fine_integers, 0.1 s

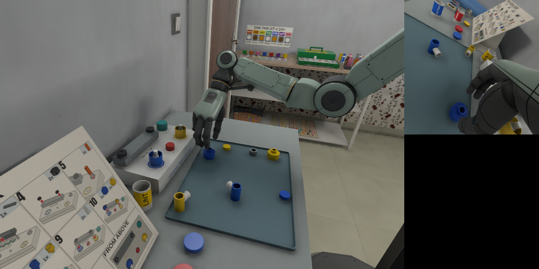R 634 -138 878, 0 0 -100, 43 90 0, 51, tips 19 21 148, 30 91 150, 8 92 150, -13 48 79. Base. Camera 581 572 1291, 10 -87 -49, -99 -13 4
63389,-13755,87839,6981,30609,26,5114,1925,2101,14841,3046,9094,14975,826,9156,14966,-1342,4837,7937,0,0,0

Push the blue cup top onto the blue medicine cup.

63404,-13714,87371,6990,30610,25,5100,1932,2148,14840,3047,9104,14978,823,9164,14962,-1343,4825,7897,0,0,-2
